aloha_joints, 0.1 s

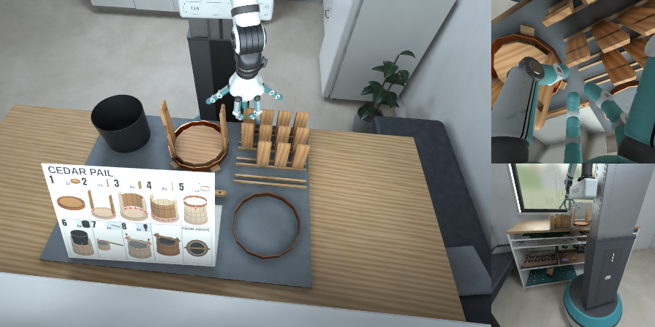R joints -17 30 114 -1 36 10, 514 137 1033, -2 -2 -100, 99 13 -2, 28, tips 0 -22 146, 113 -37 129, 13 18 147, -13 18 147, -112 -36 131. Torso joints 841. Base. Camera 1164 150 1704, -56 -1 -83, -3 100 2
[-0.296, 0.530, 1.996, -0.015, 0.635, 0.179, 0.18, 0.000, -0.022, 0.146, 0.113, -0.037, 0.129, 0.013, 0.018, 0.147, -0.013, 0.018, 0.147, -0.112, -0.036, 0.131, 0.841, 0.000, 0.000, 0.000]

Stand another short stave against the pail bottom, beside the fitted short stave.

[-0.311, 0.584, 2.000, -0.014, 0.561, 0.352, 0.18, 0.000, -0.022, 0.146, 0.112, -0.036, 0.129, 0.013, 0.018, 0.147, -0.013, 0.018, 0.147, -0.113, -0.036, 0.129, 0.841, 0.000, 0.000, 0.000]
